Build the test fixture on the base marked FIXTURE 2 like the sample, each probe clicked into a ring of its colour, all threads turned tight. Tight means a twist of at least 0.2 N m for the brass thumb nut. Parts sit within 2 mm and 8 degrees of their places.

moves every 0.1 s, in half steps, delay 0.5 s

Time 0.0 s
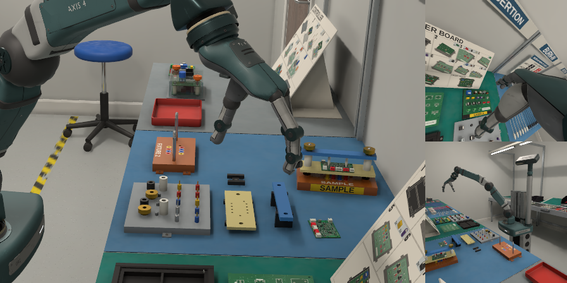C521 R515583455500600500577500436096t515488623i521606624m504606625e430573520

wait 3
Re495488505
Re492480508
Re490476508
R500502500e490474508
Re489470510
Re489468510
Re489466510
R500502500e489462510
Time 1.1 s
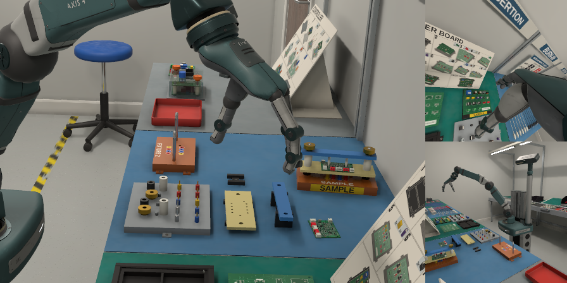C521 R515582455500600500577500436096t515488623i521606624m504606625e428569521

Re489460510
Re490458508
Re490456508
Re490454508
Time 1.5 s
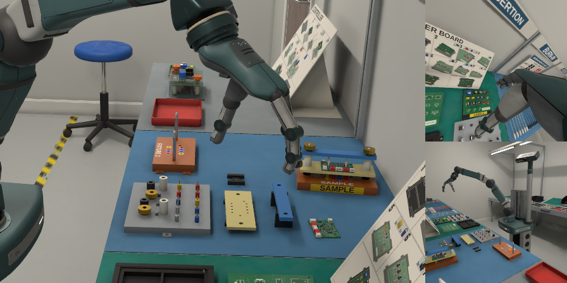C521 R515583456500600500577500436096t515488623i521606624m504606625e426564523

Re492454506
Re493456504
Re495456505
Re495456503
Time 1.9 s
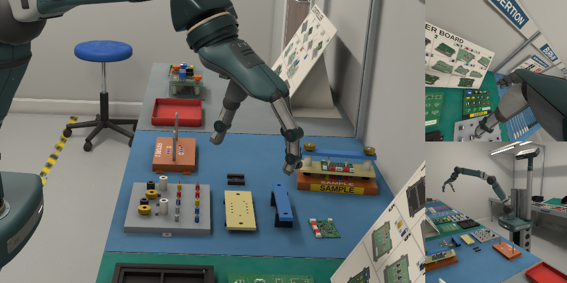C521 R515583455500600500577500436096t515488623i521606624m504606625e424553525

Re497456503
Re498458501
Re498460501
Re500460500
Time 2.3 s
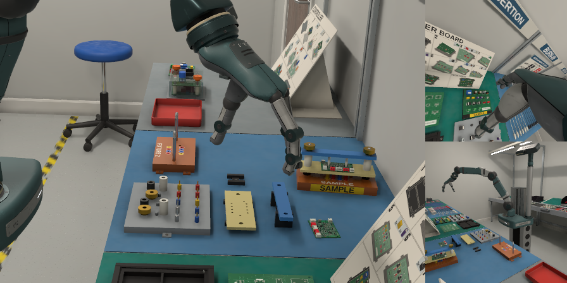C521 R515583455500600501577500436096t515488623i521606624m504606625e422544526

Re500460500
Re500460500
Re502460499
Re502460499
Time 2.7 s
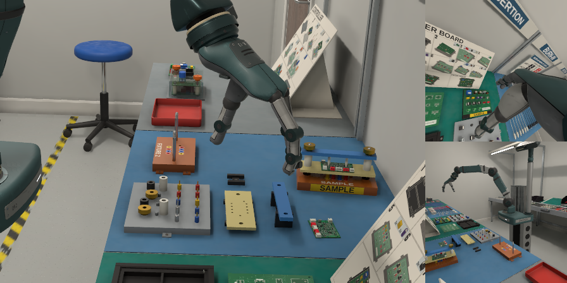C521 R515583456500600501577500436096t515488623i521606624m504606625e421536527

Re503462497
Re503462497
R500500500e505462497
Re505462495
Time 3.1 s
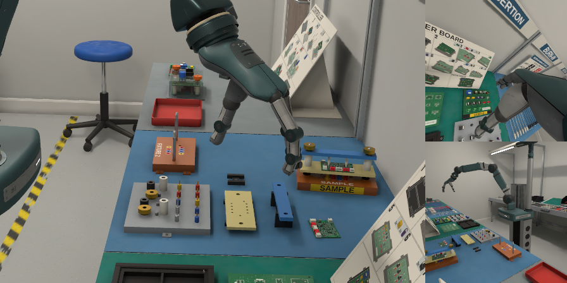C521 R515583456500600500577500436096t515488623i521606624m504606625e421525527

Re505462495
Re505462495
Re505466495
Re505472495
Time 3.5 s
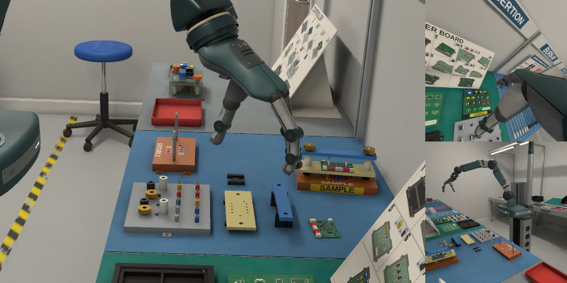C521 R515583456500600501577500436096t515488623i521606624m504606625e422519526

R500498500e505476495
Re505480497
Re503482497
Re503486497
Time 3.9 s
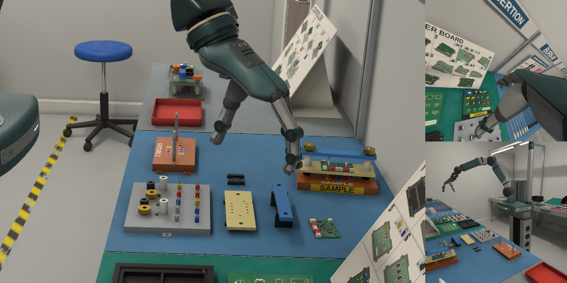C521 R515583455500600500577500436096t515488623i521606624m504606625e423511525

hold
Re502492499
R500498500
hold
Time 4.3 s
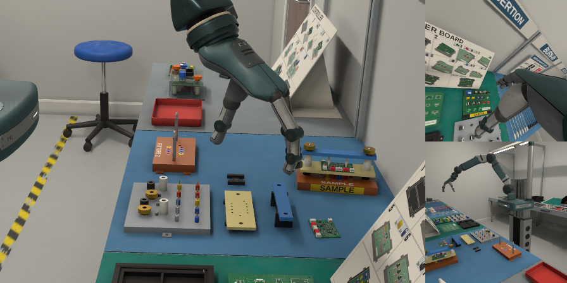C521 R515583455500600501577500436096t515488623i521606624m504606625e424505525

hold
hold
B500500499
B501500495
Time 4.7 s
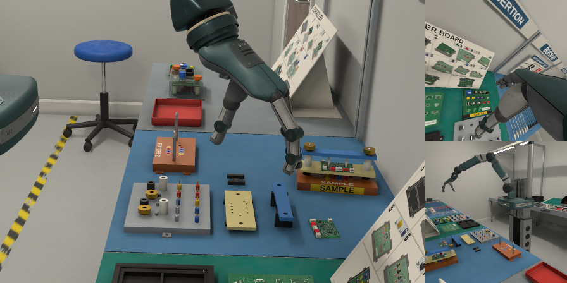C521 R515583455500600500577500436096t515488623i521606624m504606625e425503524

B502500487
B503500478
R499500498 B504500470
B505500463
B506500456
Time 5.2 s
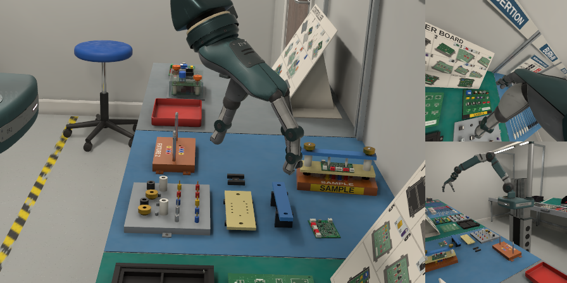C521 R515583455500600500577500436096t515488623i521606624m504606625e425503524

B507500449
R501500498 B508500442
B509499436
R498500499 B510499432
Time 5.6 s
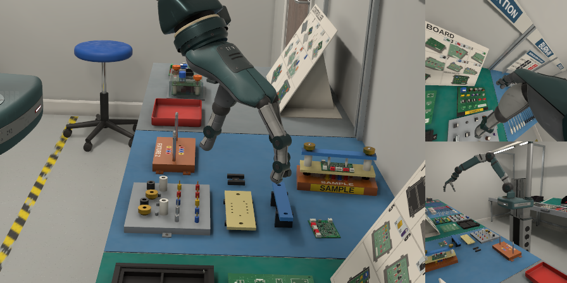C521 R510582447500600500573500432096t515488623i521606624m504606625e424503521

B510499429
B510499425
B511499421
R499500498 B511499420
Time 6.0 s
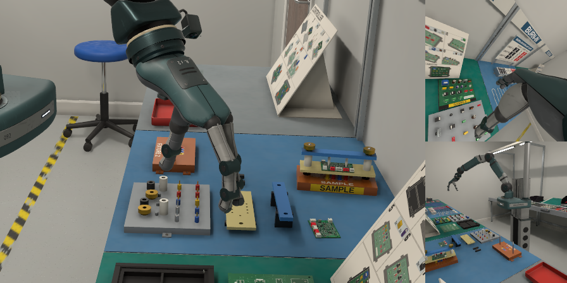C521 R492582424500600500560500420096t515488623i521606624m504606625e421503511

B511499419
B512499418
B512499419
B511499420
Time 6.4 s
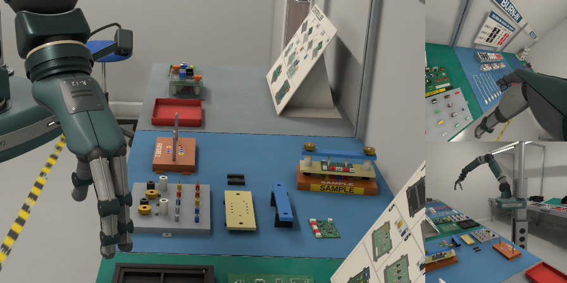C521 R465582401500600500540500408096t515488623i521606624m504606625e415503501

B510499422
B510499425
B510499428
B510499433
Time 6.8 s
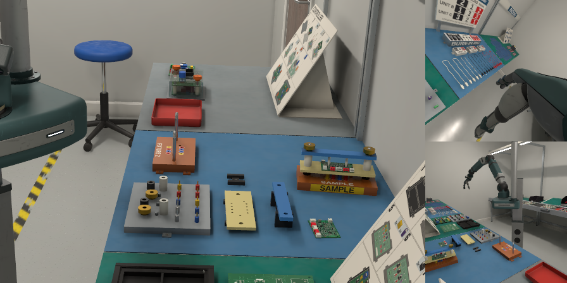C521 R434582384500600500519500402096t515488623i521606624m504606625e408503494

B509499438
B508499444
R499498502 B507499450
R502500501 B506499457
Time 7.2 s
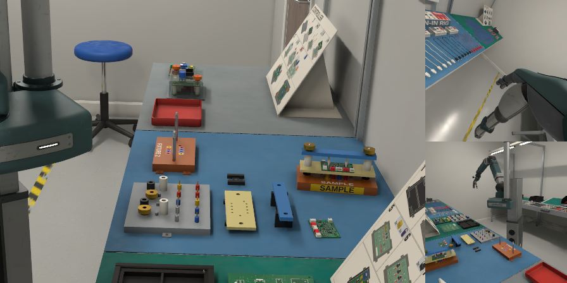C521 R397582375500600500495500400096t515488623i521606624m504606625e398503488

B504499465
B503499472
R499498502 B503499479
B502500488
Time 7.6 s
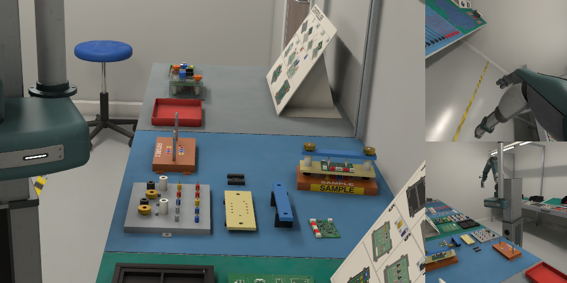C521 R363582373500600500474500403096t515488623i521606624m504606625e387503483

R502500499 B500500496
B495500499
B488500498
B480500496
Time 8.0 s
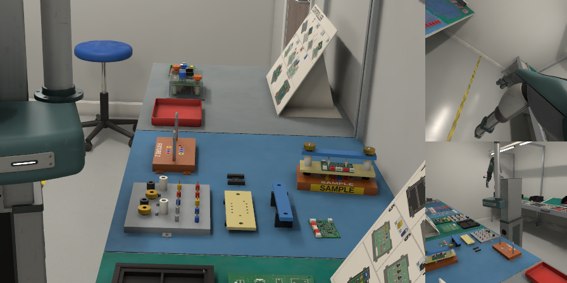C521 R347583376500600500465500406096t515488623i521606624m504606625e383503483

B473500495
B466500493
B459500492
B452500492
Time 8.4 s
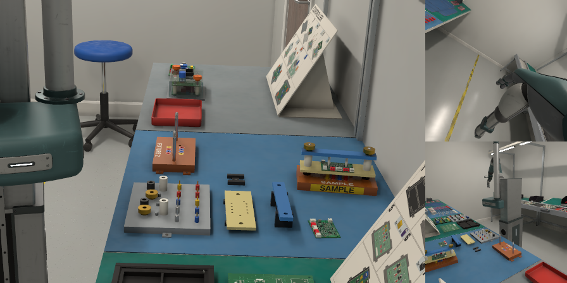C521 R346583376501600500464500407096t515488623i521606624m504606625e382503483

B447500491
B442501491
B438501490
B435501492
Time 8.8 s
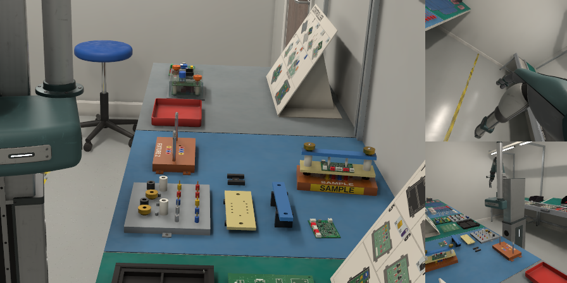C521 R341583390500600500463500407096t515488623i521606624m504606625e378503499

B432501492
B430501492
B429501492
B429501492
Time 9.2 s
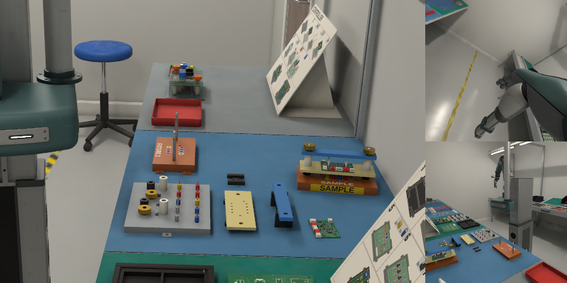C521 R334583411500600500461500408096t515488623i521606624m504606625e373503517

B431501492
B433501493
B435500493
B438500494
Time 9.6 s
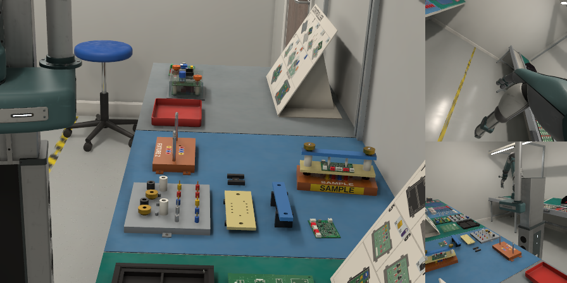C521 R324583442501600500458500409096t515488623i521606624m504606625e367503547

B443500493
B448500493
B454500494
B460500495
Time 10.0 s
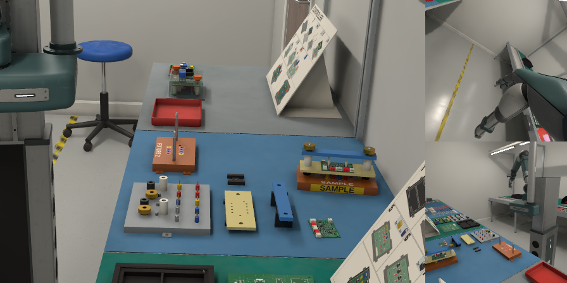C521 R314582477501600500456500410096t515488623i521606624m504606625e360503584

B467500496
B475500497
B482500497
B490500499
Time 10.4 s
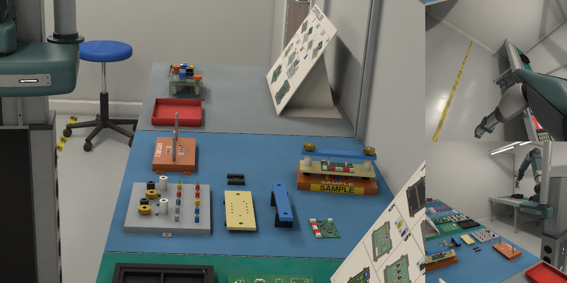C521 R308582503501600500454500411096t515488623i521606624m504606625e356503608

hold
hold
B500500500
Ri499500500m500496500
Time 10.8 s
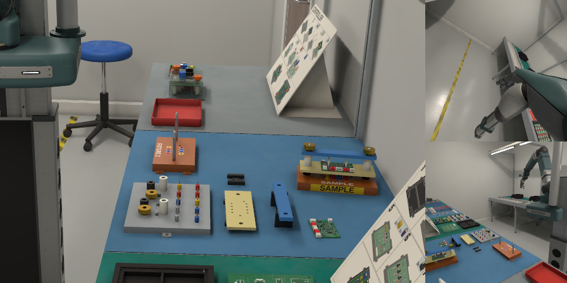C521 R305582517501600500453500412096t515488623i521606624m504606625e354503619

Ri497500500m500476497
Ri496500500m501449480
Ri495500500m502445456
Rm502466457
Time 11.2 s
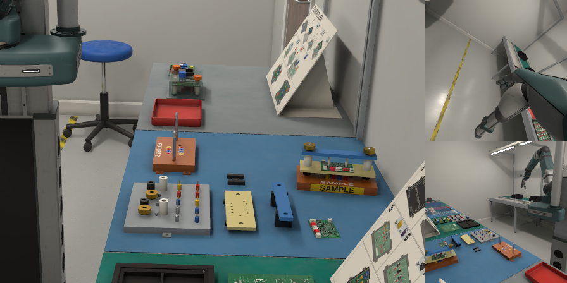C521 R304583518500600500453500412096t515488623i521606624m504606625e353503620

Rm501488474
Rm500497492
Rm500499494
hold
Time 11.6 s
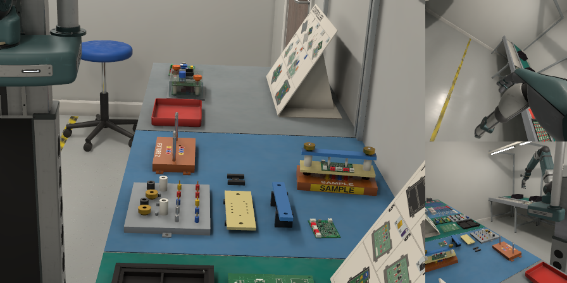C521 R304583519500600500453500412082t515488623i518605624m505566614e353503620

hold
hold
R527508509500496500500t500507502i500488502
R555516519500492500500t500512502i500483502
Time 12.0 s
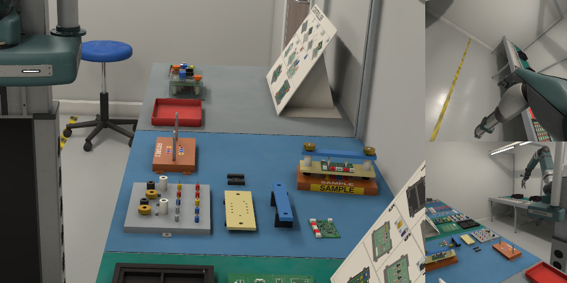C521 R304582519500600500453500412071t515488623i515605624m506543578e353503620

R579520529498488501500t500511501i500485501
R595524533500486500500t500511500i500489500
R600528535500484500500t500509500i500489500
R603530534500484500500t500510500i500489500
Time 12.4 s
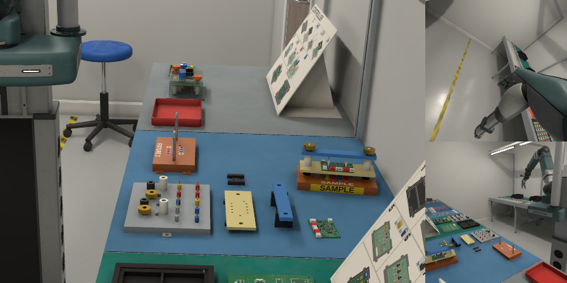C521 R304582519500600500453500412072t515488623i515605624m506544574e353503620

R605528534500482500500t500510500i500489500
R605528534500482500500t500509500i500488500
R605530534501482498500t500509500i500487500
R605530534501480498500t500509500i500494500
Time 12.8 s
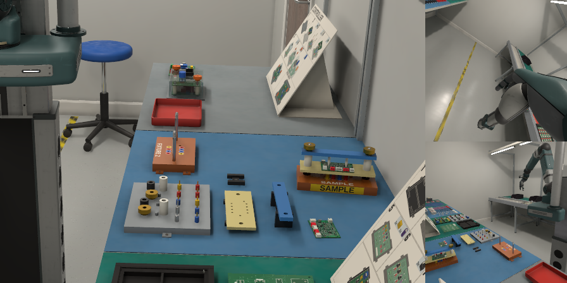C521 R320587524500600499460499408049t515501625i515587626m506544574e360498627

R607530533500478500500t500510500i500494500
R607530533500476500500t500511500
R607530535500476500500t500504499i500493499
R607530535499476498500t501514496i502485495m500500498
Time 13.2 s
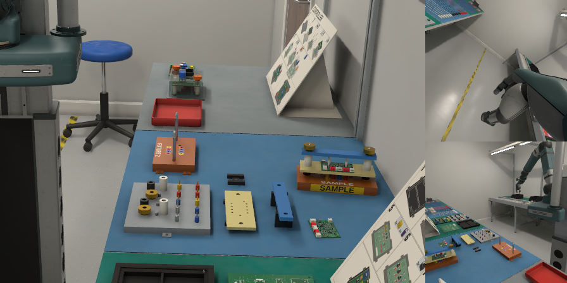C521 R342593532499600498473498404031t515512625i515573626m506544574e366495634

R609530535499476498500t500504500i500501500m500500501
R609530535501474498500i499505501m500500501
R607530533501474498500
R609530535501472498500
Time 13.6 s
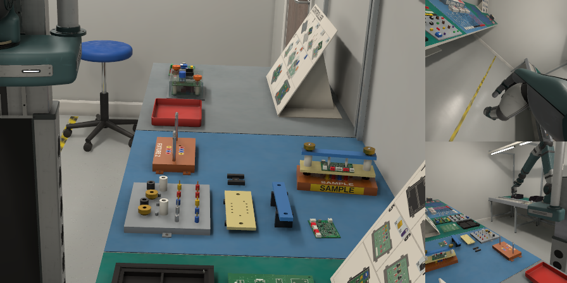C521 R364600539499600498489498401015t515524625i515564626m506544574e371493638

R609530535501472498500
R609530535499472498500
R611532536499472498500
R610532537501472498500
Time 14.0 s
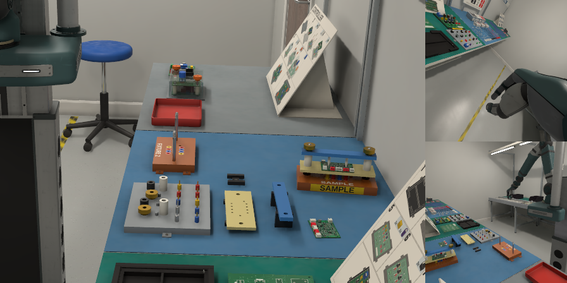C521 R385607547500600497508497400006t516531624i516560625m506544574e375493640

R608532537501472498500
R608532537499472498500
R610532537499474498500
R610532539501474498500
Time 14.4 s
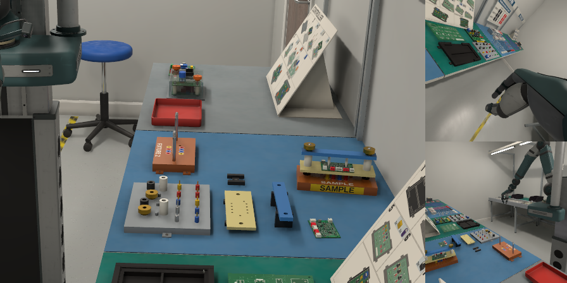C521 R410614555501600497531497405008t515530625i515562625m506544574e381495636

R608532539501474498500
R608534539499476498500
R608534539499476498500
R606534538501478498500
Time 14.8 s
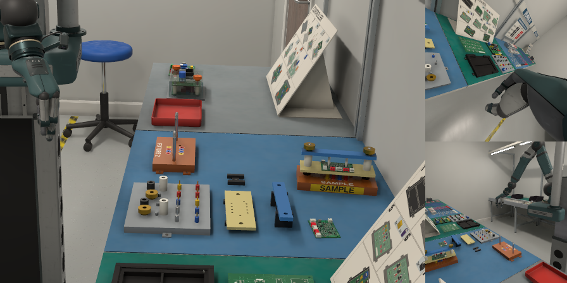C521 R429620562501600496548496412008t515530625i515562625m506544574e388497632

R606534538501478498500
R606536538499478498500
R604538538499480498500
R604540538501482498500
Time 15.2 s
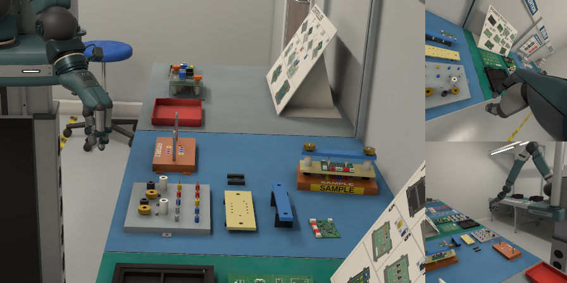C521 R454628570503600496566496425008t515530625i515562625m506544574e403503626

R600542537501484498500
R593542533499484498500
R572536525499488498500
R545530518501494498500
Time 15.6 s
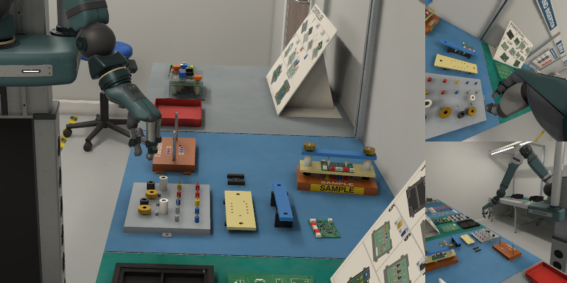C521 R476636578503600496577495437008t515530625i515562625m506544574e416511624

R520518510501498498500
hold
hold
hold
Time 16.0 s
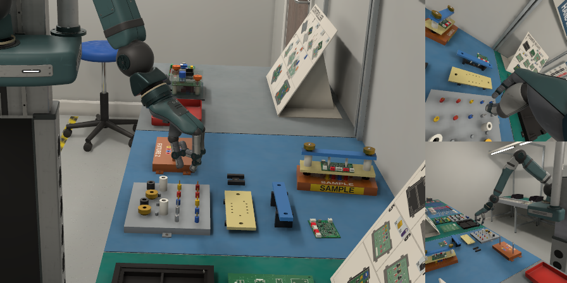C521 R494644584504600497584495446008t515530625i515562625m506544574e426519624

R498522499
R494546498
R490558497
R492554498499502498500
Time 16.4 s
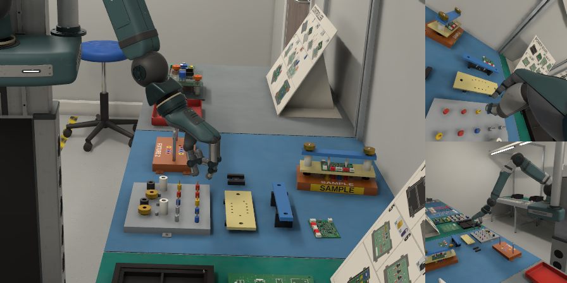C521 R500648586505600497585494448008t515530625i515562625m506544574e430523624

R494540498
R498526499
R500518500
R498516499
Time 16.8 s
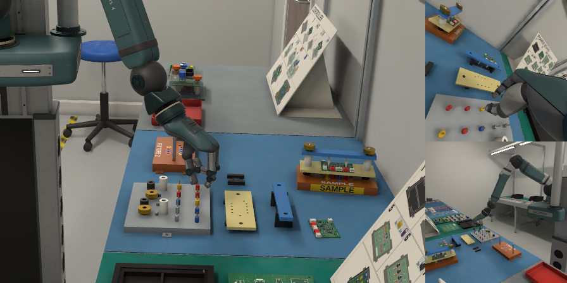C521 R499655586505600497585494448008t515530625i515562625m506544574e432526623

R498510499
hold
hold
R498502501
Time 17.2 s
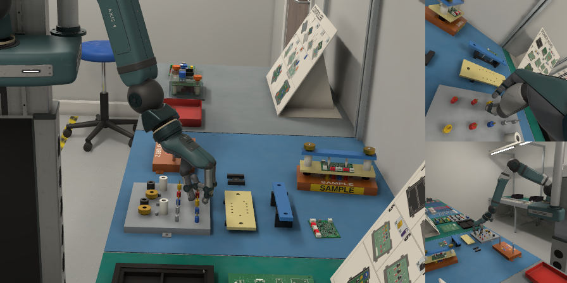C521 R499663586506600496585493448008t515530625i515562625m506544574e436533620

R497500503t499499500
R497498503
hold
hold
hold
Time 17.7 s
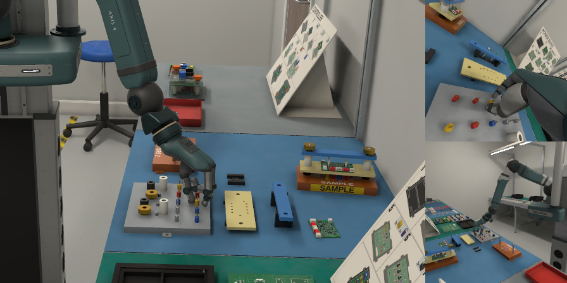C521 R498664586506600497585493447007t516531625i515562625m506544574e436534619

Rt500506500i500495500
hold
Rt500506500i500495500
Rt500506500i500495500
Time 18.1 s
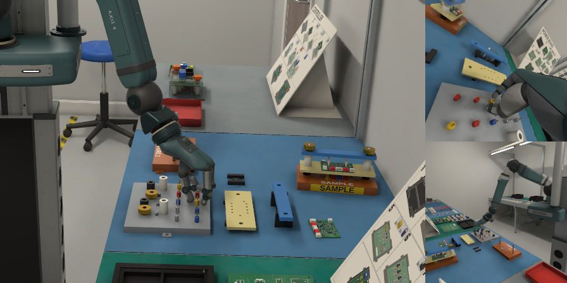C521 R498664586506600496585493448008t515530625i515562625m506544574e436533620

Rt500505500i501495500
Rt501503499i501497499
Rt501507497i501493497m500500498
Rt502511495i502489495m500500497
R500492500t501512496i502489496m500500497
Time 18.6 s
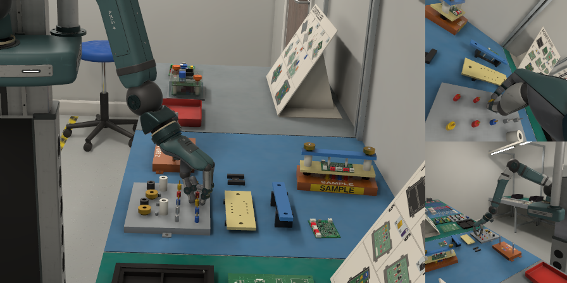C521 R498664586506600496585493448000t515536625i516558626m506544574e436533620

R500476500t501512496i502489496m500500497
R498462516500498500500m500500497
R493452542500492500500m500500497
R488450567499488502500m500500497
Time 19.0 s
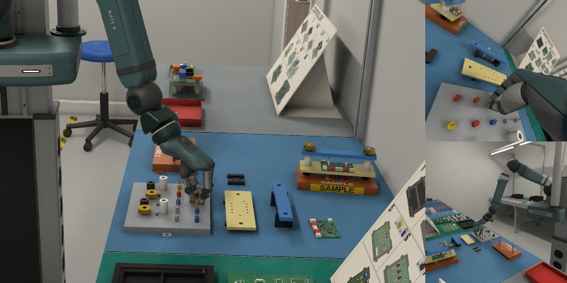C521 R498664586506600496585493448000t515537625i516556625m506544573e436533620

R486448585500486500500
R486450593502484501500m500500497
R486452600502482501500
R485458604502480501500m500500497
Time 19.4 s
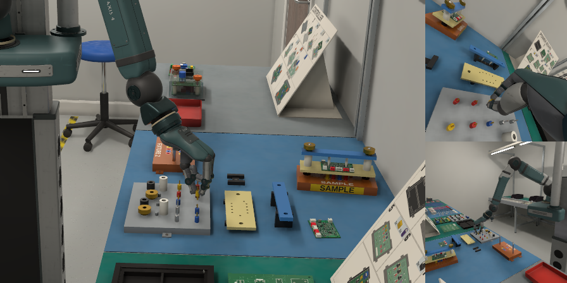C521 R498658589506600497586493449000t515537624i517556625m506544570e434530621

R484464606502480501500
R486472608502478501500
R485482612502476501500t502512496m500501498
R485500612502476501500
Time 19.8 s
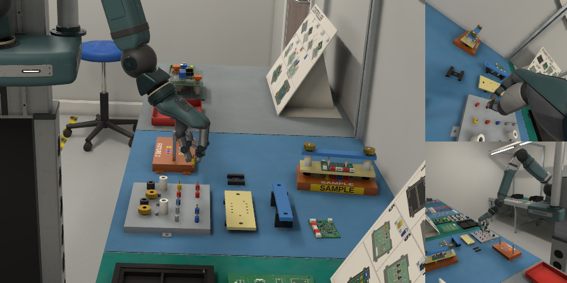C521 R494645610506600497592493460000t515537624i517556625m506544566e428515635

R486522608502476501500
R488550592502480501500
R493576566502486501500
R496582540500490500500
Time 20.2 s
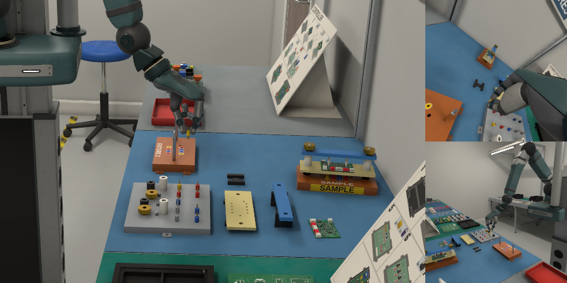C521 R491639632507600498597493476000t515537624i517556625m506544564e423508646

R499564520
R500538508
R499514504
hold
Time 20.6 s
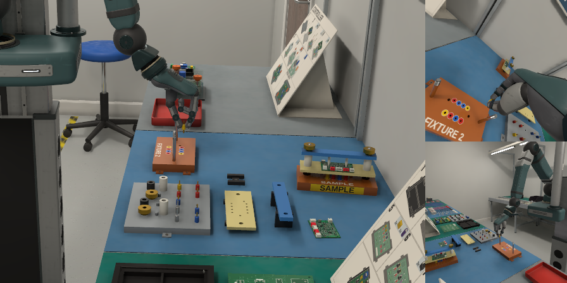C521 R488646649507600499599493489000t515537624i517556625m506545563e427510652

hold
hold
R496502501
R493506502
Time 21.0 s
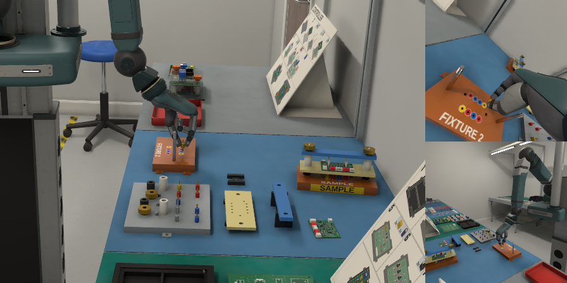C521 R488658653506600499599493492000t515537624i517556625m506545563e438521653

R495508503
R498508501
R500510500
R500510500500500500500
hold
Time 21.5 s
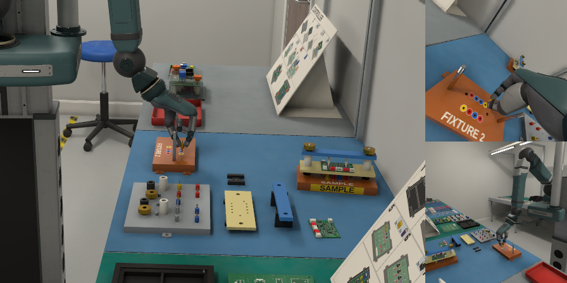C521 R488658653507600499599493492000t515537624i517556625m506545563e438521653

hold
hold
R501504498t503515495i502485494
Rt503516494i502484493
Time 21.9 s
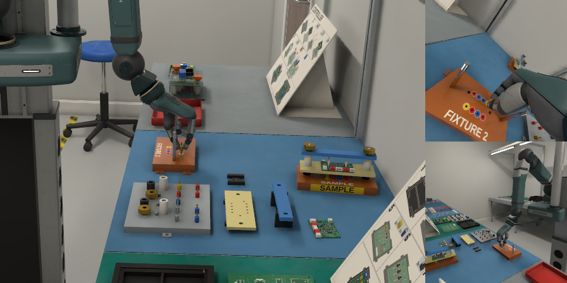C521 R487661653507600499599493492000t515538624i517556625m506545563e440523653

R498506499
R498508499i503484494
hold
hold
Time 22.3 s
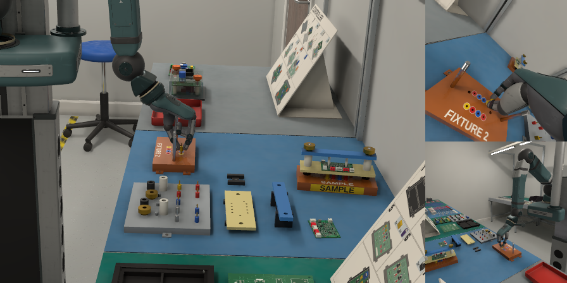C521 R487661653507600499599493492000t515538624i516556625m506545563e440523653

hold
R500502500t502508498i501491497
R500500500t500499500i499500500
Rt500498500i500502500
